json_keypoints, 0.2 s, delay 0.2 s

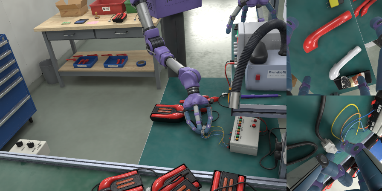R 824 -338 22, 69 -25 -68, 54 -45 72, 56, tips 0 34 124, 20 0 183, 0 110 179, -13 0 179. L 738 14 423, 0 0 -100, -36 -93 0, 195, tips 0 110 179, 110 0 179, 0 -110 179, -110 0 179. Camera 1725 -931 926, -80 29 -53, 41 90 -13
{"right": {"points": [741.0, -308.0, 103.1, 803.9, -321.0, -5.2, 844.7, -354.7, 49.2], "thumb": [0.0, 34.3, 123.9], "index": [19.9, 0.3, 182.7], "middle": [0.1, 109.8, 178.6], "ring": [-13.1, 0.5, 179.3]}, "left": {"points": [738.0, 14.1, 543.2, 699.1, -86.3, 423.3, 776.7, 114.7, 423.2], "thumb": [0.0, 109.8, 178.8], "index": [109.9, 0.0, 178.8], "middle": [0.0, -109.9, 178.8], "ring": [-109.9, 0.0, 178.8]}}

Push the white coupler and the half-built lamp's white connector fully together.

{"right": {"points": [736.4, -303.0, 103.1, 800.7, -317.5, -4.1, 840.8, -350.5, 51.3], "thumb": [0.0, 34.4, 123.8], "index": [14.9, 0.0, 180.7], "middle": [0.1, 109.5, 179.3], "ring": [-8.5, 0.1, 177.0]}, "left": {"points": [738.0, 14.2, 543.3, 699.2, -86.3, 423.3, 776.7, 114.7, 423.3]}}
